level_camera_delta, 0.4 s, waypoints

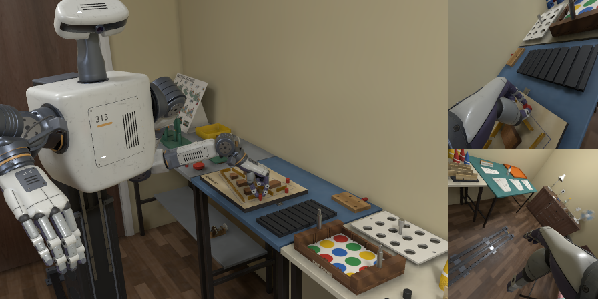R -290 382 634, 0 100 0, 76 0 -65, 96, tips 15 -12 123, 21 106 124, 4 106 125, -13 107 122, -28 104 102. L 97 704 1473, 7 100 1, -100 7 2, 1, tips 15 -35 124, 16 -58 126, 7 -44 65, -10 -42 58, -22 -41 53. Base. Camera 751, -2 34 94, 100 5 0

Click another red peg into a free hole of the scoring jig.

R501500500 L497517502500500501499t504465482i507535480m500500500r500500500l500500500 B500500500
